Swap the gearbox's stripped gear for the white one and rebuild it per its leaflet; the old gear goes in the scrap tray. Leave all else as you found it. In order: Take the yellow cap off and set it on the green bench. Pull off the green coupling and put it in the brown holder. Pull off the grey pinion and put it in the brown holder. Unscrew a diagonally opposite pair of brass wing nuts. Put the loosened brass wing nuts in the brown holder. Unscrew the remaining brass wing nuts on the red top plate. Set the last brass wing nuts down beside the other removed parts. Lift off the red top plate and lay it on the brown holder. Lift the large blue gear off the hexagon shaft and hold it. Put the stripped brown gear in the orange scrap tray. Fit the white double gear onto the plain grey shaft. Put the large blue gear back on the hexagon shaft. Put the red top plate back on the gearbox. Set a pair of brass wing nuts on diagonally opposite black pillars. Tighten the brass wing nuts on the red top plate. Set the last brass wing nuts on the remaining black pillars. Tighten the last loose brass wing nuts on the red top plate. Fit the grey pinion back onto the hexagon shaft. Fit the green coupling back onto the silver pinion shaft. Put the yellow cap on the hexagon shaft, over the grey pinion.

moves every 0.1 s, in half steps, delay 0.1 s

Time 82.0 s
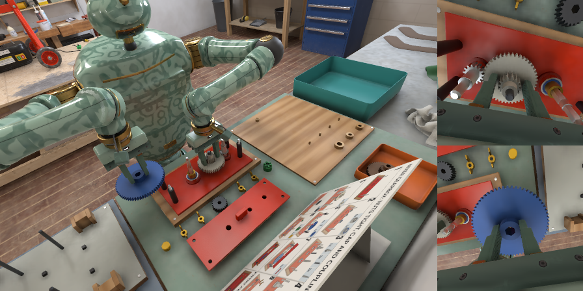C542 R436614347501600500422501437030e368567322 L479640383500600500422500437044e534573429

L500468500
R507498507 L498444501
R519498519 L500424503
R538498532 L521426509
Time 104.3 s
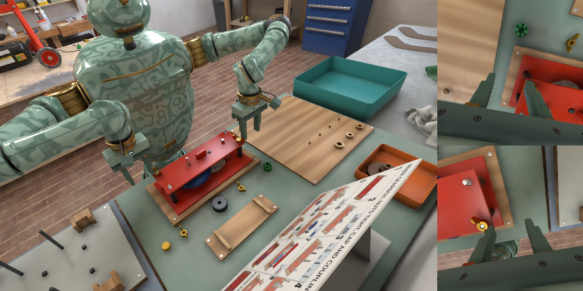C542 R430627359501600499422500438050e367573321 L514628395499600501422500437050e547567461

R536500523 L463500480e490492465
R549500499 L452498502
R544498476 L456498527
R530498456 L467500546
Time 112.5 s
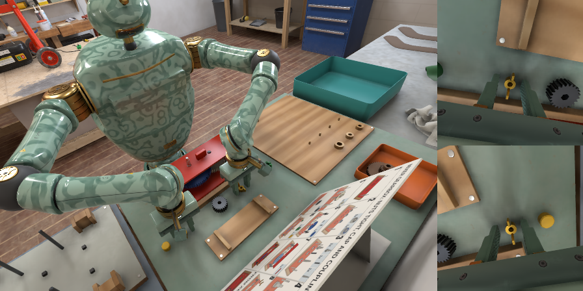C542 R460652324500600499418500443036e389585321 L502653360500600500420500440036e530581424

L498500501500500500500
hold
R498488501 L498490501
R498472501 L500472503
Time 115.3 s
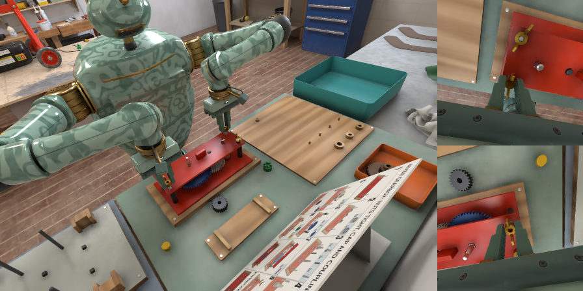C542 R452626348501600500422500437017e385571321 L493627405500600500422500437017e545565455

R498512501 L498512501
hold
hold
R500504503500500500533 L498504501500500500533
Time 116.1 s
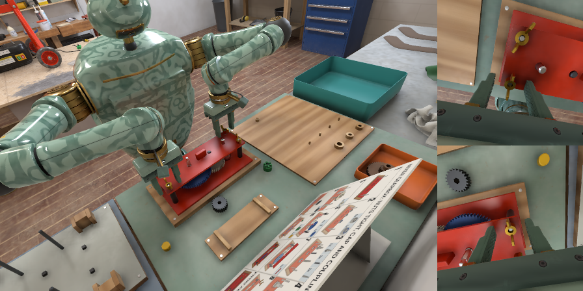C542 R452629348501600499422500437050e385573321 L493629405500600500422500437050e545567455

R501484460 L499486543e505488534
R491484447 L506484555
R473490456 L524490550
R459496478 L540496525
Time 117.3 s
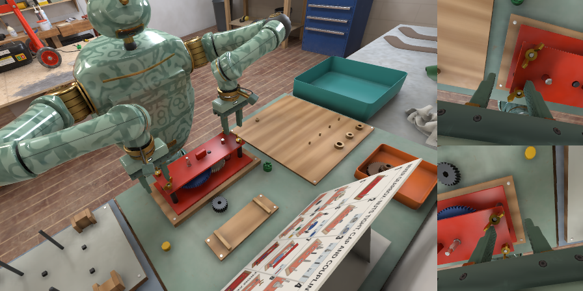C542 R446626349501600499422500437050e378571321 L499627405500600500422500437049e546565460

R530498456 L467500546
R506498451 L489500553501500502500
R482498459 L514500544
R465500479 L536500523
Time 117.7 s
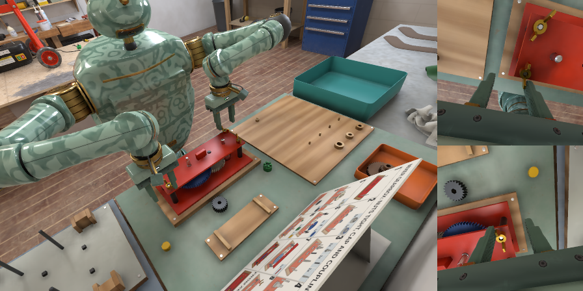C542 R450626340501600500422500437051e381571321 L494627413500600499422500437051e547566462

R452500502 L547500500
R454500528 L544500476
R467500546 L530498456
R490500551 L508498450
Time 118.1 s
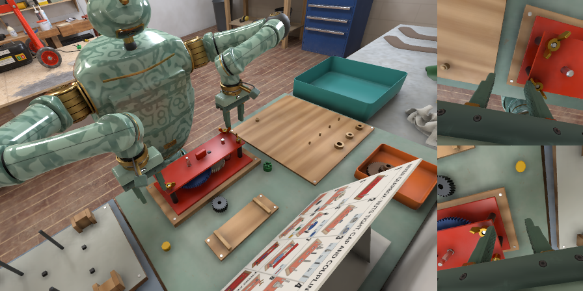C542 R442626342502600499422501438050e373571321 L503628412499600500422499437050e548567469

R516500543 L484500457
R535500524 L465500479e490490455
R546500499 L452500502
R544500476 L456500527
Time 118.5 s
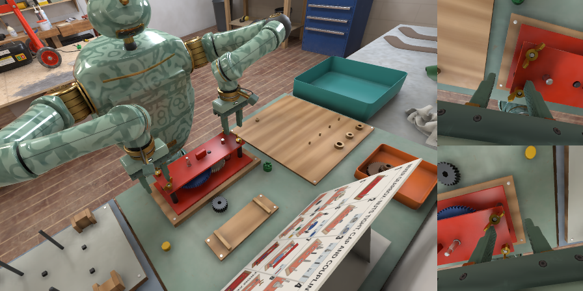C542 R446627349501600499422500437050e378571321 L499628405500600501422500437049e546566460

R532498455 L468500545
R509498451 L490500551
R482498459 L514498544
R463500480 L535498524
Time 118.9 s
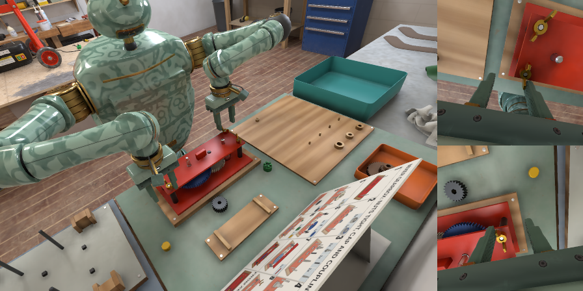C542 R451627340501600500422500437051e382571321 L494628413500600500422500437051e546566462

R451500504 L546500499
R454500528 L544500473
R467500546 L532500455
R490500551 L509500451
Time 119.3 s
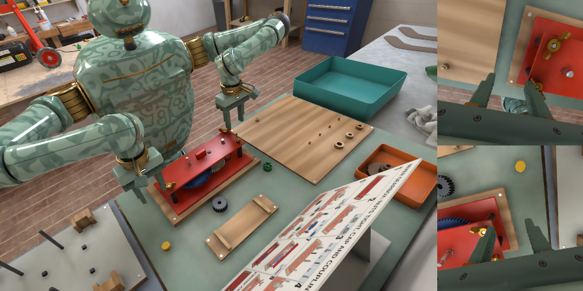C542 R442627342502600499422501438050e373572321 L503628412499600500422500437050e548567469

R516500543 L482500459
R536500523 L465498479
R546500499 L452498502
R544500476 L456500527
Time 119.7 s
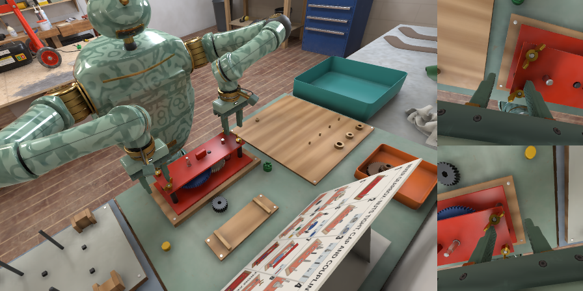C542 R446627349501600499422500437050e378572321 L499628405500600501422500437049e546566460

R532498455 L467500546
R509498451 L490500551
R482498459 L514500544
R463500480 L535500524
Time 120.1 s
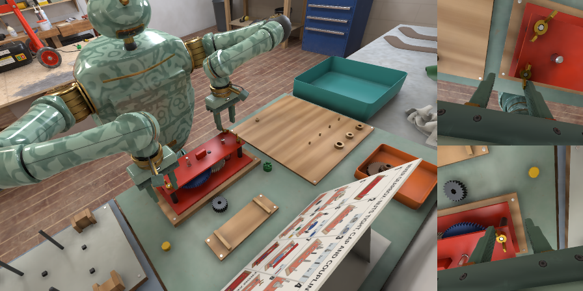C542 R451627340501600500422500437051e381572321 L494628413500600500422500437051e547567462

R451500504 L546500502
R454500528 L544500476e500496510
R468500545 L532500455e497488482
R491500549501490502500 L509498451499490498500e495494462
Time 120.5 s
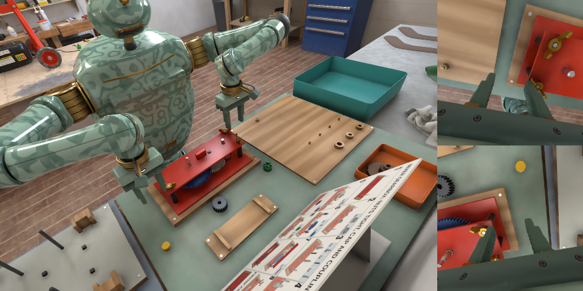C542 R442627342502600499422501438050e373572321 L503628412499600500422499437050e548567469

R514500537501474502500 L486498463499474498500e493502453
R535500517501464502500e543488501 L464500484499464498500e495502459
R550500498500460500500 L450500502500460500500
R555498480500458500500 L445498523500458500500
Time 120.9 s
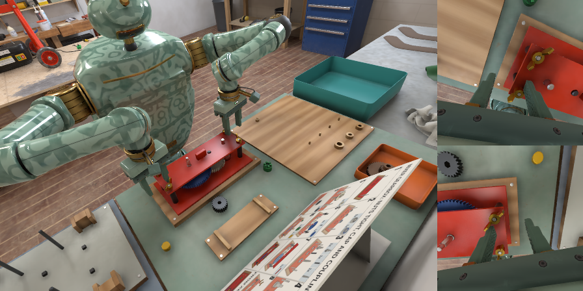C542 R446627348500600499435500424050e378571321 L499628406500600500435500424049e547567461

R549498465502458499500 L450500536500460500500
R528500480500460497500 L471504521498460501500
R498506521499460498500 L499508481498460501500
R483510542500468500500 L513508463501468502500
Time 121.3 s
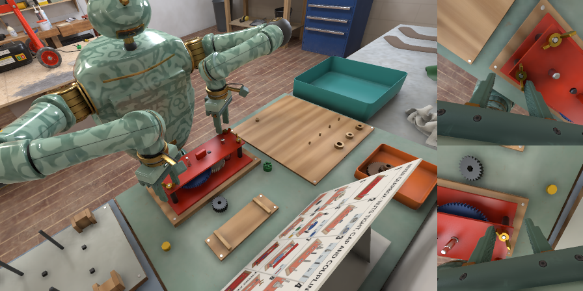C542 R454627344501600500461500408050e385569322 L491629410500600500461500408050e546568457

R489510525 L510508476
L503506493
R498502501 L500502500
hold
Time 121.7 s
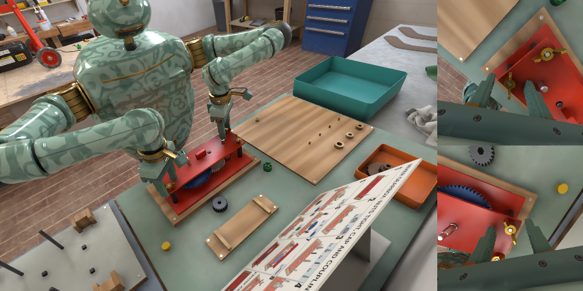C542 R452629348501600500471500404050e385570321 L493630405499600501471501404050e546570454

hold
hold
R500498500500500500460 L500498500499500498460
R500498500499500498460 L500498500499500498460
R498498501499500498468 L498500501500500500460
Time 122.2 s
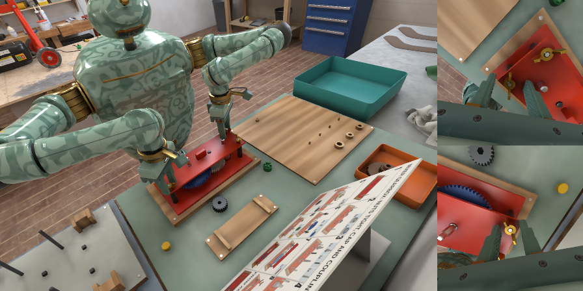C542 R452629348501600500470500404019e385570321 L493630405500600500471500404032e546570454

L498500501500500500482
hold
hold
R500498503500522500500 L498500501500522500500
R500498503500564500500 L498500501500564500500
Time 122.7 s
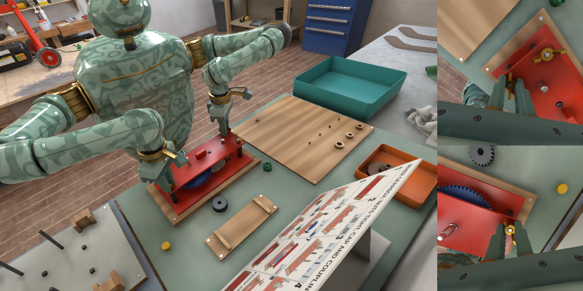C542 R452629348501600500470500404017e385570321 L493630405500600500471500404017e546570454

R500498503500596500500 L498500501500594500500
R500498503500606500500 L498500501500604500500
R500498503500606500500 L498500501500604500500
R500498503500608500500 L498500501500604500500
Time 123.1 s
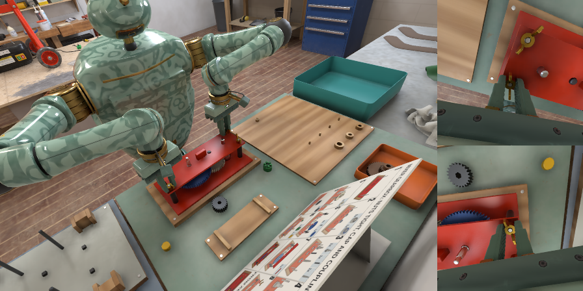C542 R452629348501600499422500437017e385573321 L493630405500600500423500436017e545567455

R500498503502608499500 L498500501500606500500
R500498503502608499500 L500500500500606500500e496480501
R501498502502586499500 L500500500500582500500
R500498500500544500500 L500500500500542500500
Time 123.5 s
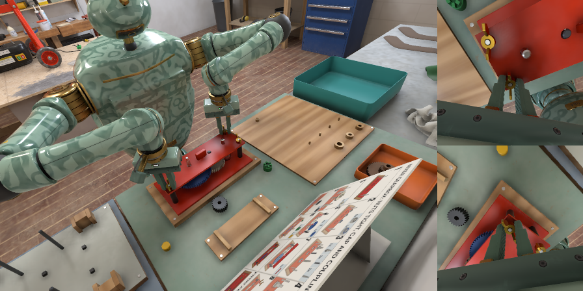C542 R452629348501600499400501509017e385577321 L493630405500600500400500507017e544564455

hold
hold
R501498502500502500540 L501498502500502500531
R501498502500502500540
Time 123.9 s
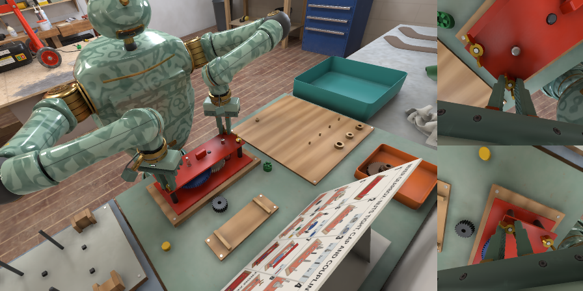C542 R452629348501600499404501527017e385579321 L493630405500600500403500525017e544563455

R500500500500502500532
R498500501 L498500501
hold
hold
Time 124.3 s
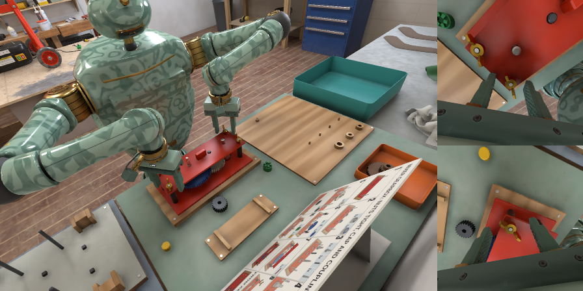C542 R452629348501600500404501528064e385579321 L493630405500600500403500526048e544563455

R500496500 L500496500
R500480500 L498480501
R503462500500498500500 L503462498500498500500
R526454498500486500500 L524452482500486500500
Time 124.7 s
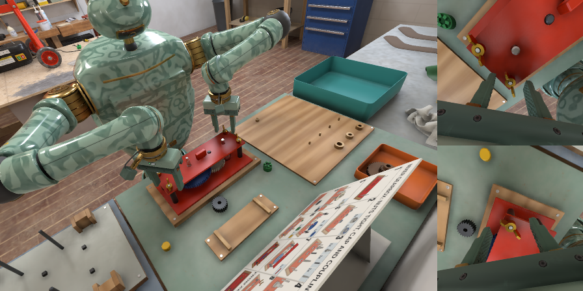C542 R452627348501600500404501528064e385578321 L493628405500600500403500526048e544562455

R553456494500474500500 L547454463500474500500
R567470493498466501500 L562470453500468500500
R570486494498464501500 L566486452500464500500
R565496495500462500500 L562496453500464500500
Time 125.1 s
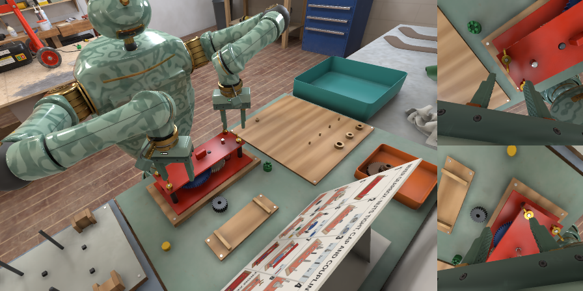C542 R463619347500600499400501509064e393571323 L503620397499600500400499507048e544558457

R560502494500462497500 L557500456500462500500
R555510494499462498500 L555504457499462498500
R551520495499462498500 L554508458499462498500
R545532497499464498500 L549522462499462498500
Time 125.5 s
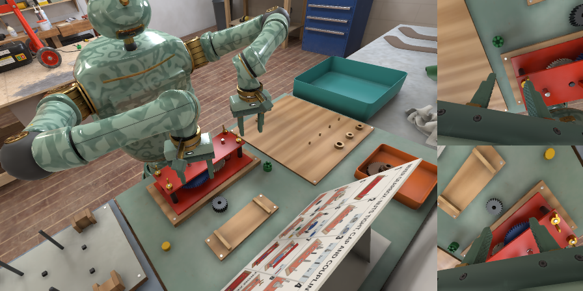C542 R476620346500600499402500482064e405569326 L515620388499600500402499480048e543560455

R539542496499464498500 L543538467499464498500
R529552496499462498500 L534556473499464498500
R522558499500462500500 L528568480500464500500
R514566499500464500500 L516578488500466500500e503538488
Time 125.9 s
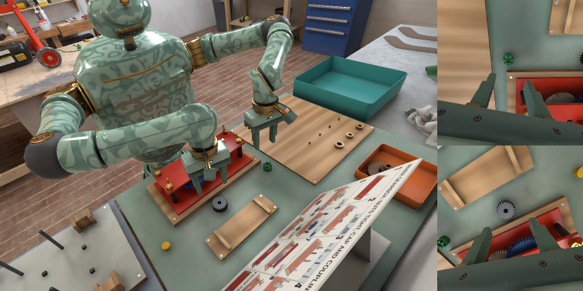C542 R483630345500600499410500456064e412573329 L524629381499600500411499454048e544565451

R510568500500468497500 L510578493499470498500
R504556502500476497500 L503562498499478498500
R501538502499486498500 L500542500499486498500
R500518500 L500520500
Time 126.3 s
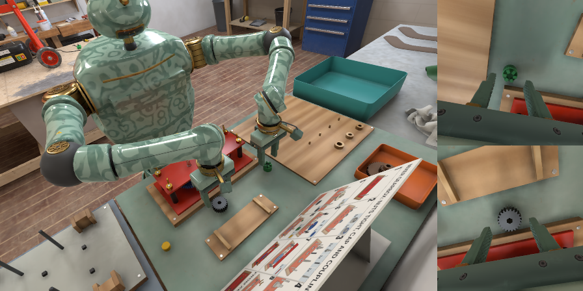C542 R485643345501600500421500438064e415580330 L526644380499600500422500438048e544573448

R498506501500498500500
L498498501500500500500
hold
R500500500 L500500500
R500510500 L500510500
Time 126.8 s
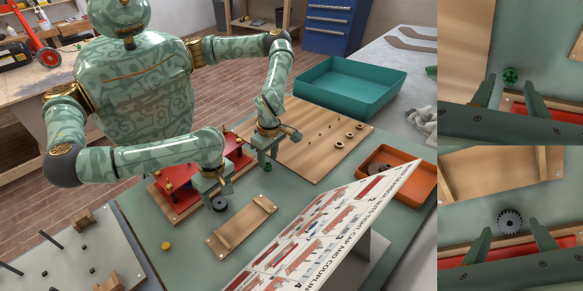C542 R485644345501600499423500437064e415581330 L526646380500600500423500437048e544574448

R500520503 L498520501
R500526503500502500500 L498524501
R501524502 L498524501
R500522500 L498522501
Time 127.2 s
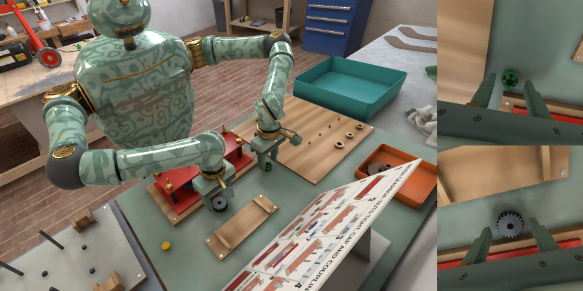C542 R485648345501600500422500437064e415583330 L526649379499600500423500437048e544576447

R500518500 L500518500
R498510501
R498502501 L498502501
hold
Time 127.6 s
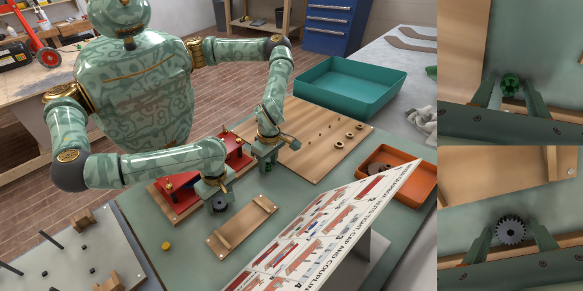C542 R486652345501600499422500437064e416586330 L526653379500600500423500437048e544578447

hold
R498498501500500500471
hold
hold
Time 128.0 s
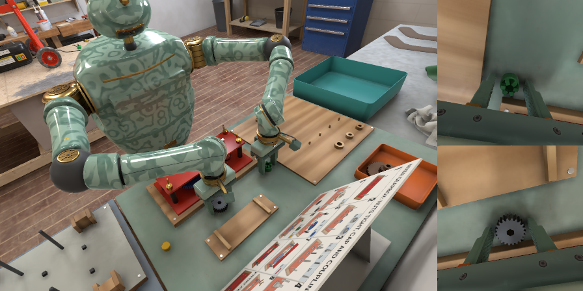C542 R485652345501600499422500437044e415586330 L526653379500600500423500437048e544578447

hold
R500496500
R500480500500504500500
R498456501500508500500
R498430504500520500500
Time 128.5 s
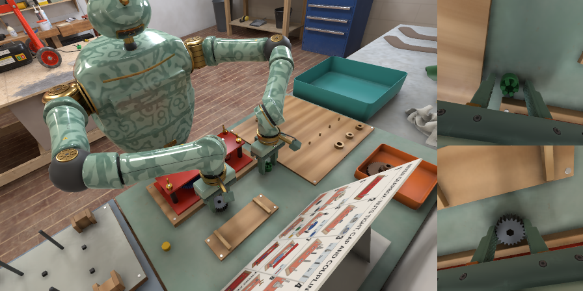C542 R485650345501600500421500439044e415585330 L526653379500600500423500437048e544578447

R495414506500530500500
R491412509500536500500
R489418513500536500500
R485426516500538500500
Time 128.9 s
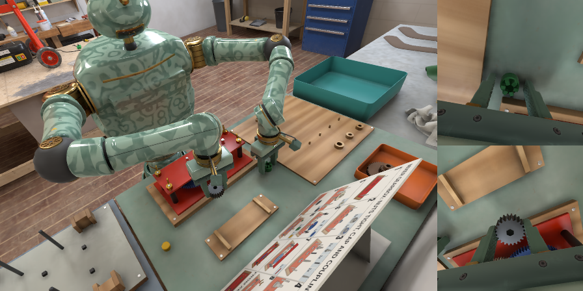C542 R484633346501600500409501458044e414576329 L526653379500600500423500437048e544578447

R479434522500538500500
R472444533501538502500
R465456540500538503500
R456472549498538501500
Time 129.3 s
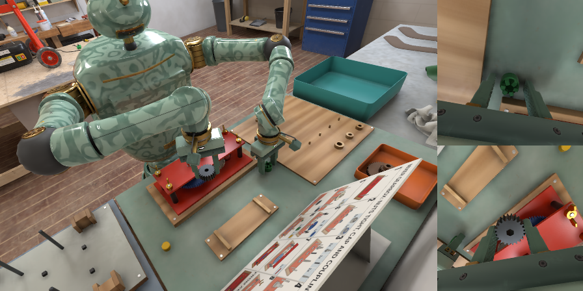C542 R480620352501600500401501484044e411570329 L526653379500600500423500437048e544578447

R449488556500536500500
R446496562503534500500
R447500560501532502500
R458504551501522502500
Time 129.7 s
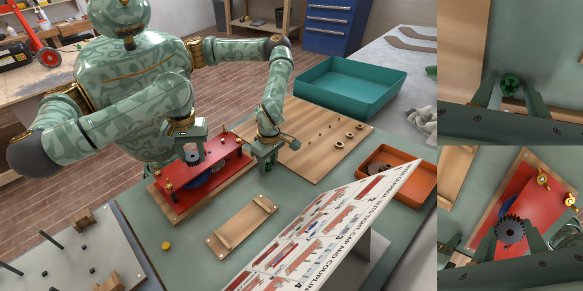C542 R469617363501600499401501511044e407570327 L526653379499600500423500437048e544578447

R470506534501512502500
R483504517501506502500
hold
hold
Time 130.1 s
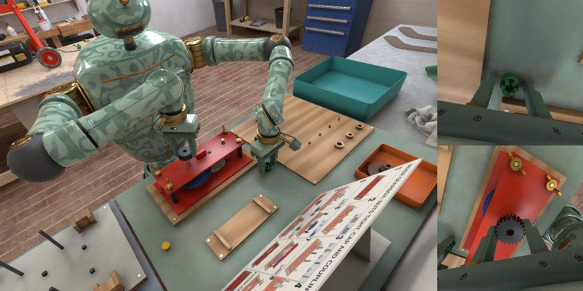C542 R464619369500600499402501520044e406572326 L526653379500600500423500437048e544578447

hold
R500508503
R500516503
R498520501
R500520500
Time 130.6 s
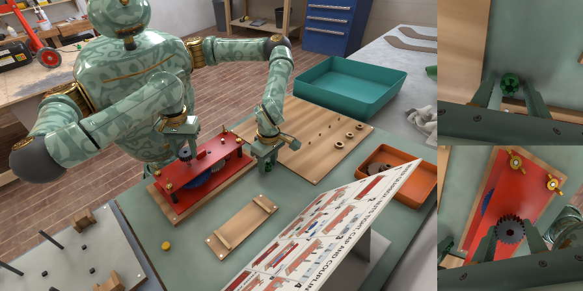C542 R464621370500600500402500519044e407573326 L526653379500600500423500437048e544578447

R500520500500500497500
R498516501
R498508501500500500500
hold
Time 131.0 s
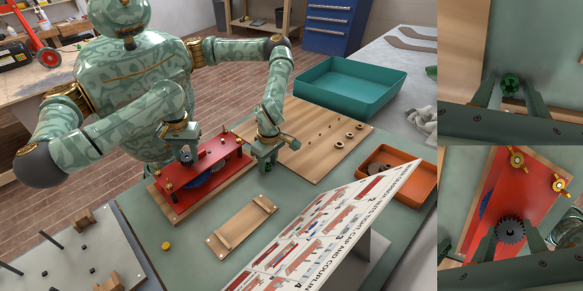C542 R464625369501600500402501519044e406576326 L526653379500600500423500437048e544578447

hold
R498498501
hold
R500504500
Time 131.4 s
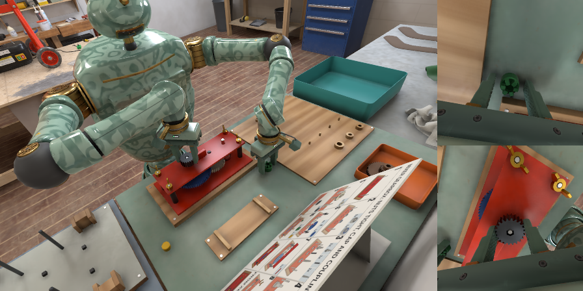C542 R464626369501600500402501519044e406576326 L526653379500600500423500437048e544578447

R500510500
R498514501
R500512503
R500506503
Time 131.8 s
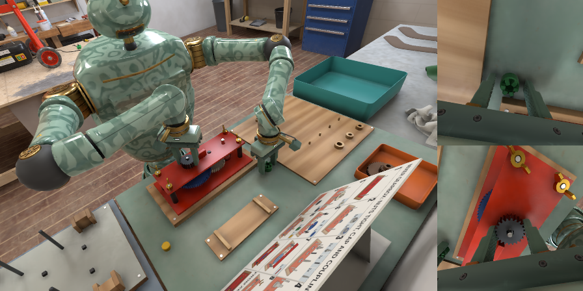C542 R464628369501600500402501519044e406577326 L526653379500600500423500437048e544578447

hold
hold
R498502501500500500515 L498500501500500500472
hold
hold
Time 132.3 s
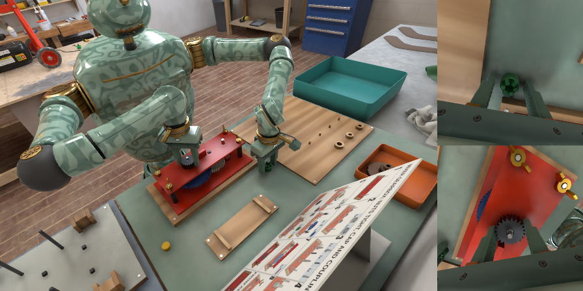C542 R464629369501600499402501519049e407578326 L526653379500600500423500437036e544578447

R500498500 L500498500
R500488500 L500488500
R500468500 L498468501
R495456486500496500500 L497440502
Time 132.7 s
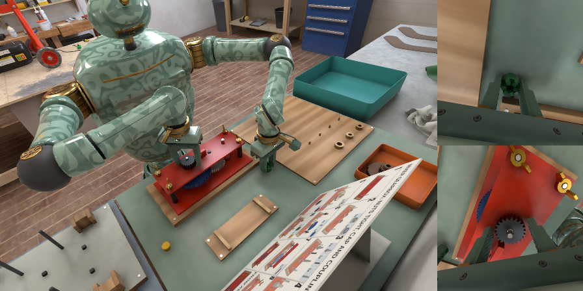C542 R464628369501600500402501519059e407578326 L526652379500600500423500437029e544578447

R487452458500488500500 L495414504
R477462428500480500500 L486398505
R472480407500472500500 L474394509
R470494401500466500500 L459404515
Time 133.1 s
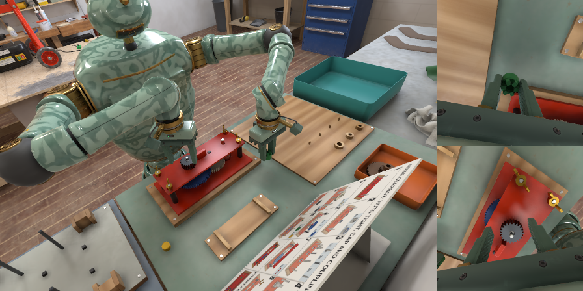C542 R462619361501600500401501511059e400571324 L525636380500600500423499437029e544569449

R471498402500464500500 L438420523
R472498407497462500500 L418446530
R473500408497462500500 L403474533
R474506410498462501500 L400496536
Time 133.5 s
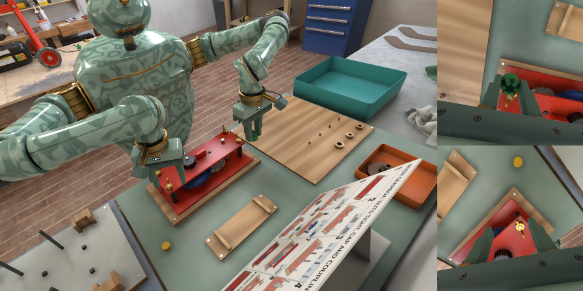C542 R456618340501600500401501485059e386569322 L513619384500600500423500437029e542560451

R475516414498462501500 L406506534
R478536425499462498500 L423512526
R481564437499462498500 L449518518
R487584455498464501500 L473516510
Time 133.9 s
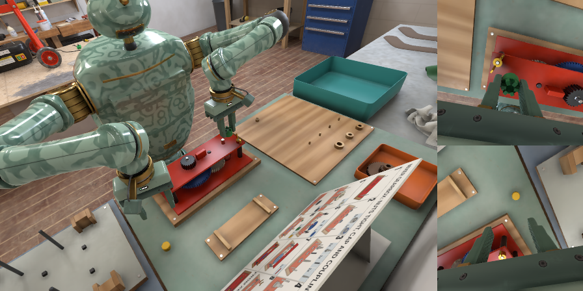C542 R450622322501600500409501459059e378569321 L494620391500600500423500437029e541560446

R492590476498470501500 L491508504
R497578490497478500500
R499558498499486498500
R500534500
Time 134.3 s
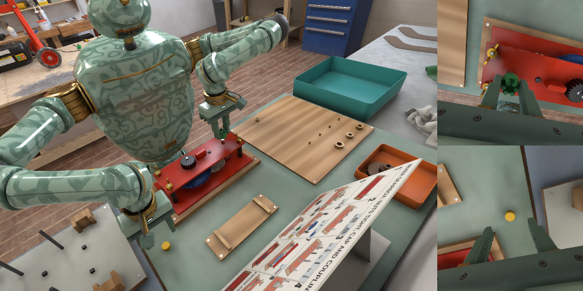C542 R449640315500600500420500440059e377578320 L491622392500600500423500437029e540561445

hold
hold
R500498503
hold
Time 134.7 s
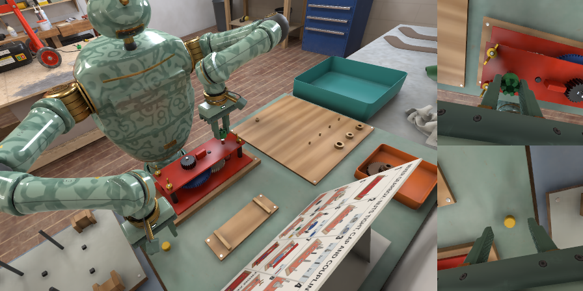C542 R449644315501600499422500438059e377580320 L491622392500600500423500437029e540561445

hold
R500510503500498500481 L498510501
R500520503 L497520502
R501526502 L498524501
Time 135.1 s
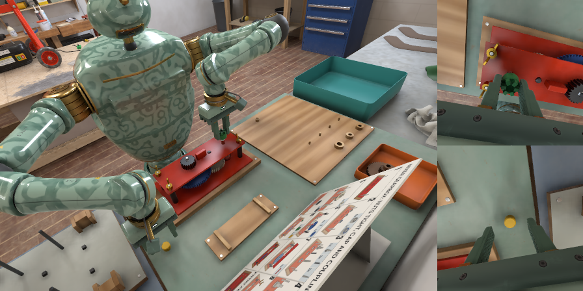C542 R448646316501600499422500437042e377580320 L491623392500600500422500437029e540562444

R501524502 L500522503499500498500
R498522501
R498518501 L498504501
R500510500 L500502500
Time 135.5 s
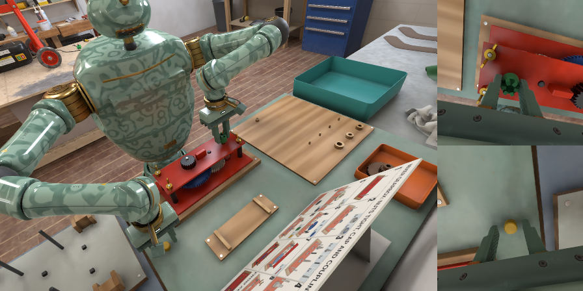C542 R449651316501600499422500437040e377583320 L490627392500600500422500437029e541564444

hold
hold
hold
L498510501
L498516501
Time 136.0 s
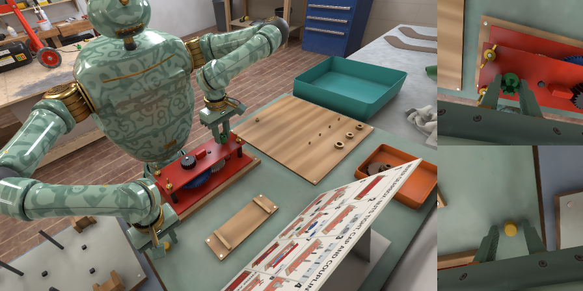C542 R449652316501600499422500437040e378584320 L490627392500600500422500437029e541564444

L500520500
L501522502
L501522502
R500500500 L500512503
